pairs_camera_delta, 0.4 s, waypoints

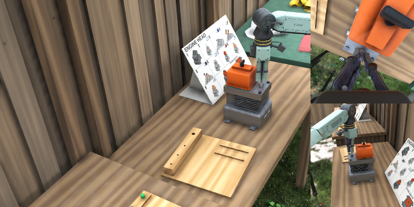R 432 -112 1639, 11 82 56, 15 -57 81, 8. Base. Camera 1088, -11 -82 -56

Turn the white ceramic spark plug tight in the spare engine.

position x=+0 y=+0 z=-1 rotation rx=+4.9 ry=+35.8 rz=+24.3 grip=-8
